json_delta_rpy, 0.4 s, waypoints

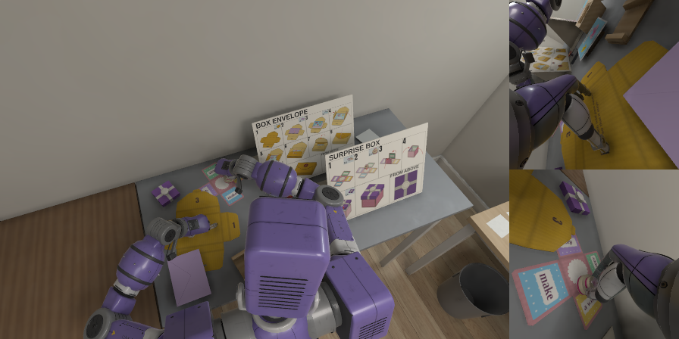R 671 -43 32, 26 -22 -94, 66 75 0, 11, tips 15 29 124, 15 66 125, 7 45 63, -10 43 56. L 489 122 11, 34 0 -94, -1 100 0, 72, tips 12 12 123, 15 -107 123, 7 -44 75, -10 -41 66. Base. Camera -8 86 1080, 53 -19 -83, -33 -94 0

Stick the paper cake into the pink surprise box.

{"right": {"position": {"x": 0.2, "y": -0.1, "z": -1.7}, "rotation": {"roll": -0.1, "pitch": 0.2, "yaw": 0.0}, "grip": 0.00, "thumb": {"thumb_x": 0.7, "thumb_y": 13.0, "thumb_z": -3.7}, "index": {"index_x": 2.3, "index_y": -12.9, "index_z": -3.5}, "ring": {"ring_x": 0.0, "ring_y": 0.1, "ring_z": 0.0}}, "left": {"position": {"x": -6.3, "y": 14.0, "z": -2.3}, "rotation": {"roll": 0.1, "pitch": 0.2, "yaw": 4.3}, "grip": 0.74, "thumb": {"thumb_x": 6.0, "thumb_y": 0.1, "thumb_z": 0.3}, "index": {"index_x": 1.2, "index_y": 2.5, "index_z": 1.2}, "middle": {"middle_x": -0.2, "middle_y": 0.0, "middle_z": 0.2}, "ring": {"ring_x": 0.0, "ring_y": 0.0, "ring_z": 0.5}}, "base": {"forward": 0.0, "left": -0.1, "turn_left": 0.0}}
